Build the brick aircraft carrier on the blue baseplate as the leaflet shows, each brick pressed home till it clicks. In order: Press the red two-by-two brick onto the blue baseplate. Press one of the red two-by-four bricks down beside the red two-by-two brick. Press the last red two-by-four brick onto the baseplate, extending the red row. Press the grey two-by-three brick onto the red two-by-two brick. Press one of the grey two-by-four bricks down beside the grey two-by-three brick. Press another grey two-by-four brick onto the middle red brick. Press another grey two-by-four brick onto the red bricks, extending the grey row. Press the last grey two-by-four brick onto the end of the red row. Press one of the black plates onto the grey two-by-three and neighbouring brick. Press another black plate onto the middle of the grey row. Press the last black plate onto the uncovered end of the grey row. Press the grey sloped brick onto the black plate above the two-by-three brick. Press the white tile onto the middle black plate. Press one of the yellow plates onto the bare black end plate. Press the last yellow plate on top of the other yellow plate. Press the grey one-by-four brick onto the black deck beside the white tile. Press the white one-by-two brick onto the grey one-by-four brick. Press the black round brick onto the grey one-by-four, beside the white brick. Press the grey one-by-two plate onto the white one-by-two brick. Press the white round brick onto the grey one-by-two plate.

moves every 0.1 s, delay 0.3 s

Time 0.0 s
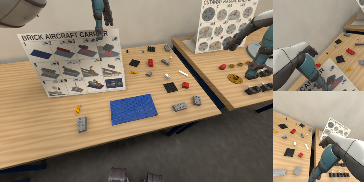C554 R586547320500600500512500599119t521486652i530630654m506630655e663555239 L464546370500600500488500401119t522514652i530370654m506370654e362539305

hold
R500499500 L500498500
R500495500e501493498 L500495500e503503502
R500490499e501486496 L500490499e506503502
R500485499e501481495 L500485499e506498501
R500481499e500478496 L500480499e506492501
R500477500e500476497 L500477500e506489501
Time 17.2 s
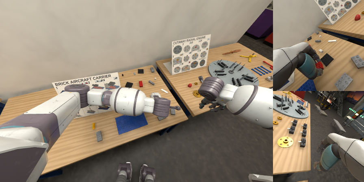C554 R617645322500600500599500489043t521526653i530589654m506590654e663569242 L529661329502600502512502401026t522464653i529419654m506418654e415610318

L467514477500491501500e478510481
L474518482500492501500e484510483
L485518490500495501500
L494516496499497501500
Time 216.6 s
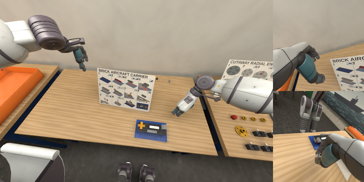C554 R569655315499600500420500440009t521544653i530573655m506574654e659560261 L419595370500600500524500403069t521487653i530397655m506398654e334532272

R463496475499482500500
R464498475499482500500
R464499476499482500500
R466500477499482500500
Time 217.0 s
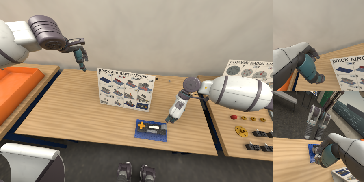C554 R553652304499600500439499421009t521544653i530573655m506574654e653564272 L419595370500600500524500403069t521487653i530397655m506398654e334532272

R467501478499482501500
R471503480499482501500e472511532
R475506482499483500500e472510530
R484509490500488500500
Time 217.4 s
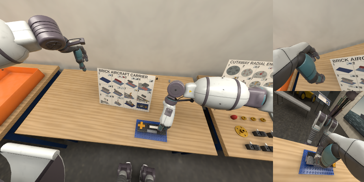C554 R538652294500600499463499407009t521544653i530573655m506574654e642569286 L419595370500600500524500403069t521487653i530397655m506398654e334532272

R492511495500493500500
R498508498499497500500
hold
hold
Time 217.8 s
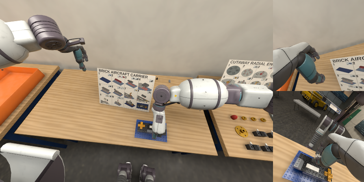C554 R529655287500600498483498401009t521544653i530573655m506574654e633573295 L419595370500600500524500403069t521487653i530397655m506398654e334532271

hold
R500502501500501500500
R501503502501502500500
R501504501
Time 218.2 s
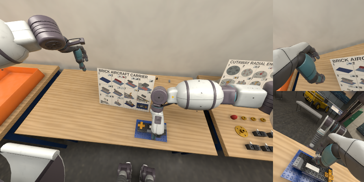C554 R529656287500600497485497401009t521544653i530573655m506574654e633574295 L419595370500600500524500403069t521487653i530397655m506398654e334532272

R500503500
R499502500
hold
R500500501
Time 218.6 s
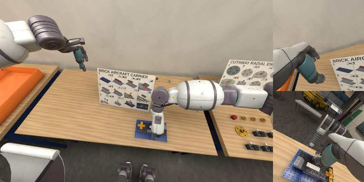C554 R529658288500600498483498401009t521544653i530573655m506574654e633574294 L419595370500600500524500403069t521487653i530397655m506398654e334532272

R501500501
hold
R501500499
hold
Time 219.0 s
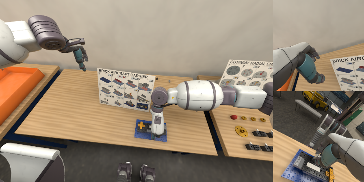C554 R529658288500600498483498401009t521544653i530573655m506574655e633574294 L419595370500600500524500403069t521487653i530397655m506398654e334532272

R499501498
R499501499
R500501501
R500505501
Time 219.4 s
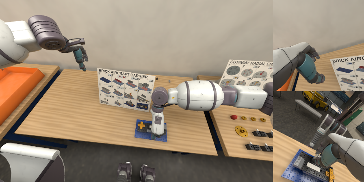C554 R529658288500600498483498401009t521544653i530573655m506574655e633574294 L419595370500600500524500403069t521487653i530397655m506398654e334532272

R500509501
R500508501
R500507501
hold
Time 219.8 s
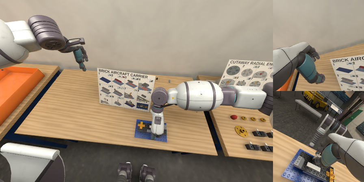C554 R529659288500600498483498401009t521544653i530573655m506574654e633575294 L419595370500600500524500403069t521487653i530397655m506398654e334532272

hold
R500504501t502515495i500489496m500495498
R501501500t499500500i500499500m500499500
R501500500t500499500i500501500m500501500
R501499500
Rt500500499i500501500m500501500
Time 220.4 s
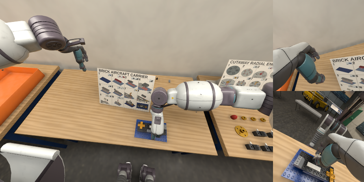C554 R529659288500600498483498401011t520543653i530573655m506574654e633575294 L419595370500600500524500403069t521487653i530397655m506398654e334532272

R500498501i500501500m500501500
R500490501t501496500i500505500m500505500
R502482502t501495500i500505499m500505499
R510480512500503500500t501496500i500503499
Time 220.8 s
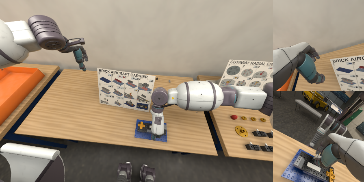C554 R529658288500600498483498401015t520541653i530575655m506576655e633575294 L419595370500600500524500403069t521487653i530397655m506398654e334532272

R520483524499507500500t500499500m500501500
R529489535499511500500m500499500e521482483
R534495540500514500500m500498500e522483480
R535499541500516500500e521487479
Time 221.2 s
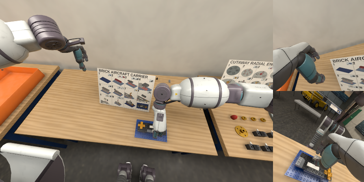C554 R534651293500600498478498402023t521537653i530579654m506581654e638569292 L419595370500600500524500403069t521487653i530397655m506398654e334532272

R534500540500517500500
R532501539501518500500
R530502538501519499500
R528502537501519499500
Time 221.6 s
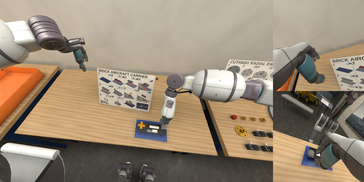C554 R548649310499600497457497410022t521537653i530579654m506579654e646564283 L419595369500600500524500403069t521487653i530397655m506398654e334532271

R525503537501518500500
R522503537501518500500
R519503538501518499500e502497498
R516503539501519499500e500497501
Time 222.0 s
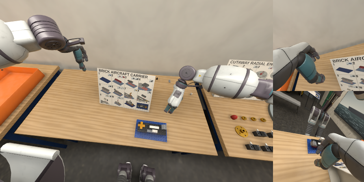C554 R560650326498600498434497425022t521537653i530579654m506579654e650562277 L419595370500600500524500403069t521487653i530397655m506398654e334532271

R513504539501519499500e498500503
R509505539501518500500e496502505
R506505540501518500500
R503504540501518500500
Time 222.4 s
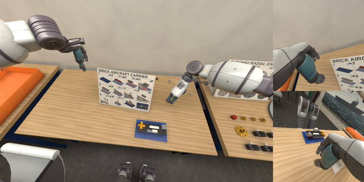C554 R567651343499600498415498447022t521537653i530579654m506579654e650562278 L419595370500600500524500403069t521487653i530397655m506398654e334532272

R501505540501519499500
R497506541501519499500
R495506542501518499500
R491506542501518500500
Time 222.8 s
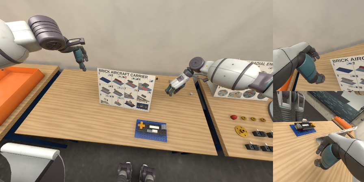C554 R569653360499600499404498472022t521537653i530579654m506579654e647564282 L419595370500600500524500403069t521487653i530397655m506398654e334532272

R488506542502519500500
R485507543502519499500
R484507545501518499500
R482509547501518499500
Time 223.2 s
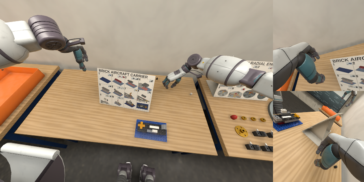C554 R566655379499600499400499499022t521537653i530579654m506579654e641567289 L419595370500600500524500403069t521487653i530397655m506398654e334532272

R481511548501518499500e473503527
R481512548501516499500
R482512546502515500500
R484514540502512500500
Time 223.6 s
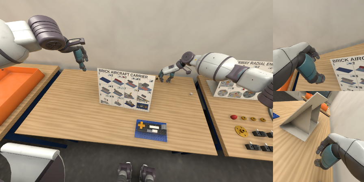C554 R559659399500600499403500526022t521537653i530579654m506579654e630569300 L419595370500600500524500403069t521487653i530397655m506398654e334532272

R487516531501508499500
R491516519501504499500
R495515509
R498511502
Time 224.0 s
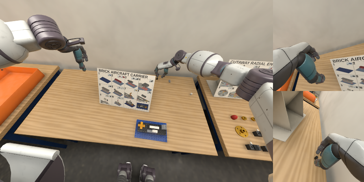C554 R553664416499600499410500543022t521537653i530579654m506579654e616572310 L419595369500600500524500403069t521487653i530397655m506398654e334532271

hold
hold
hold
hold
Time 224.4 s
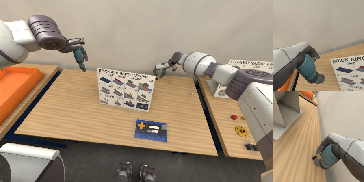C554 R552669418500600500410500544022t521537653i530579654m506579654e612575311 L419594369500600500524500403069t521487653i530397655m506398654e334532271

hold
R496503497
R494506494
R495511495
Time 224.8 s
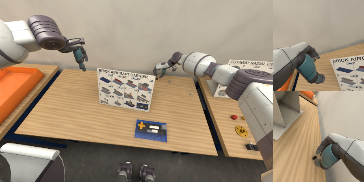C554 R552669418500600500410500544022t521537653i530579654m506579654e612575311 L419595369500600500524500403069t521487653i530397655m506398654e334532271

R499514498t500502500i500499500
R500513499t500505500i500496500m500496500
R500509500
Rt500505500i500496500m500496500
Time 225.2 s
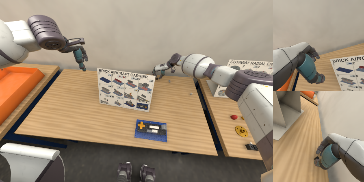C554 R550673416500600500410500544021t521537653i530579654m506579654e611577311 L419594370500600500524500403069t521487653i530397655m506398654e334532272

R500501500t500505500i500496500m500496500
Ri500496500m500496500
Rt500505500i500496500m500496500
Rt500499500i500495500m500501500
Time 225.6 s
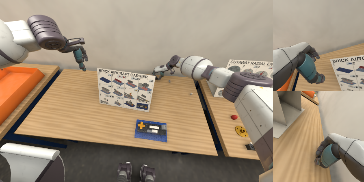C554 R550675416500600500410500544011t521543653i530574654m506575654e610578311 L419594369500600500524500403069t521487653i530397655m506398654e334532271

Ri500495500
Rt500505498i500499499m500498499
Rt501513497i500496498m500496499
R500499500t501512497i500498498
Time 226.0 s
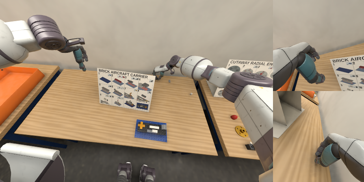C554 R550675416500600500410500544008t521543654i530570655m506574654e610578311 L419595369500600500524500403069t521487653i530397655m506398654e334532271

R501492497t501511497i500496499m500496499
R502485492500499500500t501511496i499495498m500494497
R506480479501496500500i499494498m500493497
R510482465500492500500
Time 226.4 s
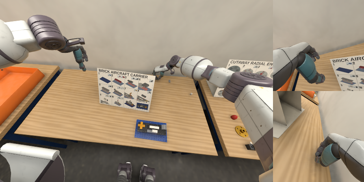C554 R550674416500600500410500544004t522547653i530569654m506574655e612578310 L419595369500600500524500403069t521487653i530397655m506398654e334532271

R513483456500488501500t500511496
R514484452500485501500t500513496i500493498m501493497
R515487449499483501500t501515495i500492497m501492497
R514489448499482501500
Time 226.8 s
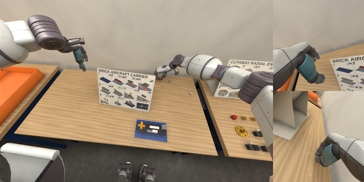C554 R554666403500600501406500534003t522548653i529569654m505574655e625572303 L419595369500600500524500403069t521487653i530397655m506398654e334532271

R514490449499482501500
R513491451499481501500m501491496
R510491453499481501500
R507492453499481501500e516492482
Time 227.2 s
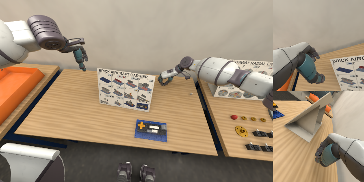C554 R560661381499600502400499509002t522549653i530567653m506574655e639569290 L419595369500600500524500403069t521487653i530397655m506398654e334532271

R504492454499481501500
R501492455499480501500
R497494455498480501500
R493494456498481501500
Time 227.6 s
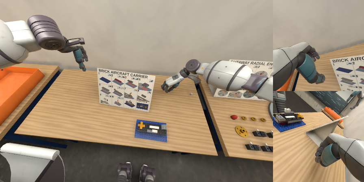C554 R563657362498600503402498482002t522548653i530567653m506574655e647566281 L419595370500600500524500403069t521487653i530397655m506398654e334532271

R489494457499481500500
R486494458499481500500
R482494459499481501500e500497501
R480494460499481501500t500514495m501490496
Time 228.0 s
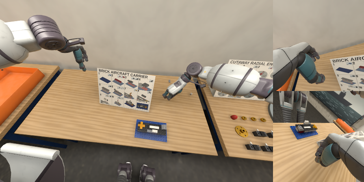C554 R561654343496600502411498455002t522548653i530567653m506574655e650564276 L419595370500600500524500403069t521487653i530397655m506398654e334532271

R476494461499481501500
R472496461498480501500
R468496462498480500500
R465496462499481500500
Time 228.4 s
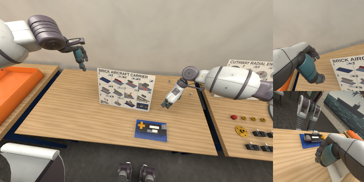C554 R553652326495600501427497432002t522548653i530567653m506574655e650564277 L419595370500600500524500403069t521487653i530397655m506398654e334532272

R463496462499482501500t499512496i500497499e482505523
R463498461499483501500t499510497i500498499m500491496
R463499462499484501500
R464502462498486501500t499509497
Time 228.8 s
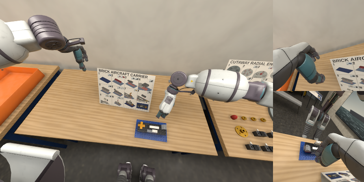C554 R538650309495600498449496414002t522548653i530567653m506574655e644566284 L419595370500600500524500403069t521487653i530397655m506398654e334532272

R469505468499490501500
R476508475500493500500
R485512485t499511496i499497499
R493514493
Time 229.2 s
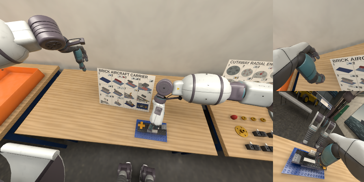C554 R523651293495600497467495406002t522548653i530567653m505574655e635572294 L419595370500600500524500403069t521487653i530397655m506398654e334532272

R499510498499500501500
Ri500496499m501490495
hold
hold
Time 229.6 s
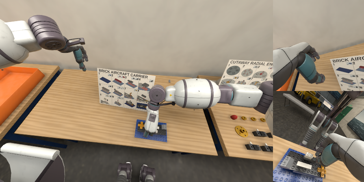C554 R519656289495600496470495405002t522548653i530568653m505574655e631576296 L419595370500600500524500403069t521487653i530397655m506398654e334532272

R501501501
R502503502500500499500e500497501
R502504501t498512496e500497502
R501503501
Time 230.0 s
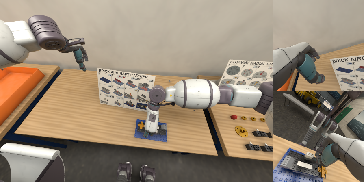C554 R520656289494600496470494405002t522548653i530567653m505573654e631576296 L419595370500600500524500403069t521487653i530397655m506398654e334532272

R500502500t499513495m501490495
R498500501i499496498
R499500501t499514495m501489495
R501500501
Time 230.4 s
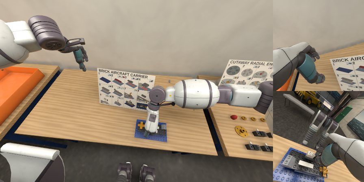C554 R520657289495600496470495405002t521548653i530567653m505573654e631575296 L419595370500600500524500403069t521487653i530397655m506398654e334532272

R502500501
R502501499
R501500498
R500500498
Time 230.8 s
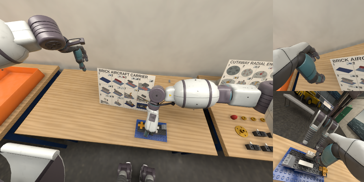C554 R520657290495600496470495405001t521548652i530567653m505573654e631575296 L419595370500600500524500403069t521487653i530397655m506398654e334532272

R499500499
R498500499
R499500500
R500501501
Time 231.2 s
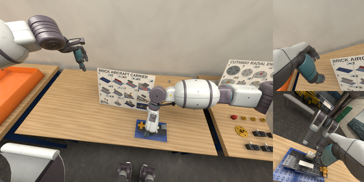C554 R520657289495600496470495405001t521548652i530567653m505573654e631575296 L419595370500600500524500403069t521487653i530397655m506398654e334532272

R501505502
R500508501
hold
hold
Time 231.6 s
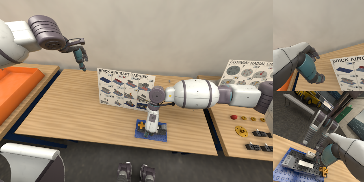C554 R520658290495600496470495405001t521549652i530567653m505573654e630576296 L419595370500600500524500403069t521487653i530397655m506398654e334532272

Rt498513496
hold
hold
R500504501
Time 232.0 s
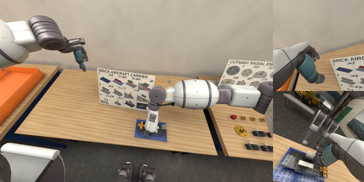C554 R520658290495600496470495405001t521549652i530567653m505574654e630576296 L419595370500600500524500403069t521487653i530397655m506398654e334532272

R500501501
R500499501
R500498501
hold
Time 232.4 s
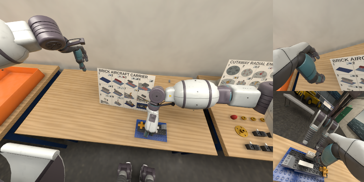C554 R520658290495600496470495405001t521549653i530567653m505574654e630576296 L419595370500600500524500403069t521487653i530397655m506398654e334532272

R500499500
hold
hold
R501500500
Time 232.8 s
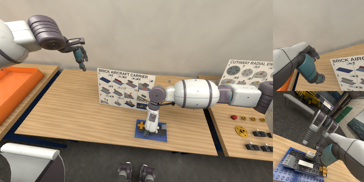C554 R520657290495600496470495405001t521549653i530567653m505574654e631575296 L419595370500600500524500403069t521487653i530397655m506398654e334532272

R501500500501501501500
R501501500t497513495i500497499
R501501500500500500500
R501501500
R501501501
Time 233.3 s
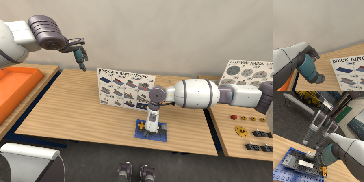C554 R520657290495600497470495405001t521549653i530567653m505574654e631575295 L419595370500600500524500403069t521487653i530397655m506398654e334532271

R501501500
R501500498
R499500497
R498500498
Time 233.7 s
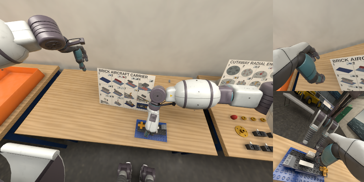C554 R521658290495600497470495405001t521549653i530567653m505574654e631575295 L419595370500600500524500403069t521487653i530397655m506398654e334532272

R497500501
R498500503
R500501503
R501501502
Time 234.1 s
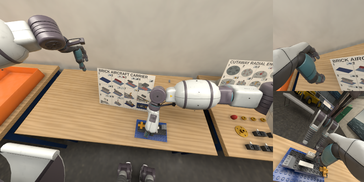C554 R520657289495600497470495405001t521549653i530567653m505574654e631576296 L419595370500600500524500403069t521487653i530397655m506398654e334532272

R501500500
R501501499
R501504499
R500507499
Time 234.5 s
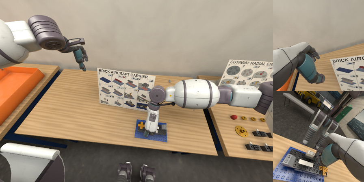C554 R520658290495600496470495405001t521549653i530567653m505574654e631576296 L419595370500600500524500403069t521487653i530397655m506398654e334532272

R500508499
hold
Rt502516494i500494498m501494499
hold
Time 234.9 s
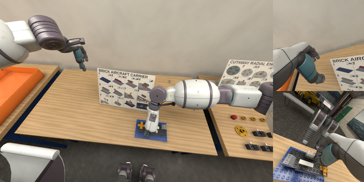C554 R520658290495600497470495405001t521548653i530566653m505573653e631576296 L419595370500600500524500403069t521487653i530397655m506398654e334532272

R500505499
R500501499
R500495500t500513496i499499500m501490496
R500495499t500512496i499497499
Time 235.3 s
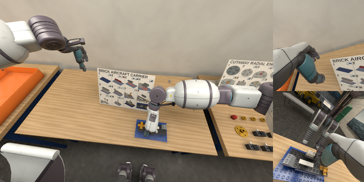C554 R520658290494600497470495405000t522550652i530564652m505575655e631576295 L419595370500600500524500403069t521487653i530397655m506398654e334532272

R501496499
hold
R500500500
hold
